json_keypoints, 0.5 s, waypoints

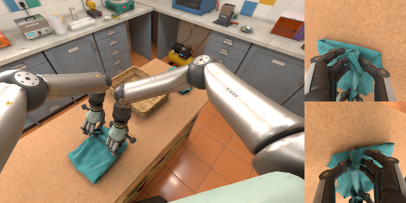R 438 84 48, -26 28 -92, -62 69 38, 18, tips 0 -18 144, 23 31 146, 0 17 147, -23 15 147. L 554 190 47, -27 29 -92, 61 -68 -40, 16, tips 0 15 144, 23 -33 146, 0 -18 147, -23 -14 147. Base. Camera 132 -18 720, 63 -15 -76, -23 -97 0
{"right": {"points": [469.4, 50.2, 158.8, 450.0, 71.1, 40.7, 426.4, 97.3, 55.3], "thumb": [0.0, -18.5, 144.2], "index": [23.0, 30.9, 146.0], "middle": [0.0, 17.4, 147.1], "ring": [-23.0, 14.7, 147.4]}, "left": {"points": [585.7, 154.8, 157.3, 564.4, 177.7, 40.1, 542.6, 201.9, 54.2], "thumb": [0.0, 15.4, 144.4], "index": [23.0, -33.3, 146.1], "middle": [0.0, -17.9, 147.1], "ring": [-23.0, -13.6, 146.7]}, "base": [0.0, 0.0, 0.000]}

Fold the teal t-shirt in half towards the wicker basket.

{"right": {"points": [474.3, 45.3, 163.3, 488.6, 29.5, 39.2, 438.0, 85.6, 49.7], "thumb": [0.0, -37.8, 145.0], "index": [23.0, 35.5, 146.2], "middle": [0.0, 36.5, 146.7], "ring": [-23.0, 35.7, 146.7]}, "left": {"points": [589.4, 148.7, 162.0, 602.3, 133.3, 37.7, 552.1, 189.4, 48.9], "thumb": [0.0, 38.2, 145.1], "index": [23.0, -36.0, 146.1], "middle": [0.0, -35.9, 146.8], "ring": [-23.0, -36.2, 147.1]}, "base": [0.0, 0.1, 0.000]}
